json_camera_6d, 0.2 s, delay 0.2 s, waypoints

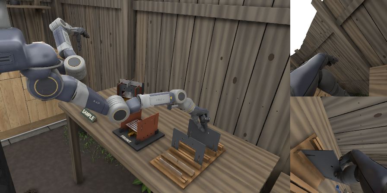R 302 168 1021, 36 93 -5, 72 -24 65, 0, tips 16 41 125, 24 54 125, 9 53 126, -10 42 56, -22 42 52. L -395 -348 1275, 10 55 83, -26 82 -51, 96, tips 15 12 123, 21 -106 124, 4 -106 125, -13 -107 122, -28 -104 102. Base. Camera 695, 6 -90 -42
{"right": {"position": [0.302, 0.168, 1.021], "rotation": [-0.592, 0.273, 0.758, 0.720, -0.244, 0.650], "gripper": 0.000, "thumb": [0.016, 0.041, 0.125], "index": [0.024, 0.054, 0.125], "middle": [0.009, 0.053, 0.126], "ring": [-0.010, 0.042, 0.056], "little": [-0.022, 0.042, 0.052]}, "left": {"position": [-0.395, -0.348, 1.275], "rotation": [0.961, 0.163, -0.225, -0.258, 0.819, -0.512], "gripper": 0.096, "thumb": [0.015, 0.012, 0.123], "index": [0.021, -0.106, 0.124], "middle": [0.004, -0.106, 0.125], "ring": [-0.013, -0.107, 0.122], "little": [-0.028, -0.104, 0.102]}, "base": [0.000, 0.000, 0.000]}

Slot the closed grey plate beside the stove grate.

{"right": {"position": [0.304, 0.135, 1.006], "rotation": [-0.589, 0.264, 0.764, 0.721, -0.255, 0.644], "gripper": 0.001, "thumb": [0.018, 0.063, 0.116], "index": [0.022, 0.046, 0.121], "middle": [0.005, 0.041, 0.119], "ring": [-0.010, 0.043, 0.056], "little": [-0.021, 0.041, 0.051]}, "left": {"position": [-0.396, -0.349, 1.275], "rotation": [0.962, 0.160, -0.222, -0.254, 0.821, -0.512], "gripper": 0.096, "thumb": [0.015, 0.012, 0.123], "index": [0.021, -0.106, 0.124], "middle": [0.004, -0.106, 0.125], "ring": [-0.013, -0.107, 0.122], "little": [-0.028, -0.104, 0.102]}, "base": [0.000, 0.000, 0.000]}
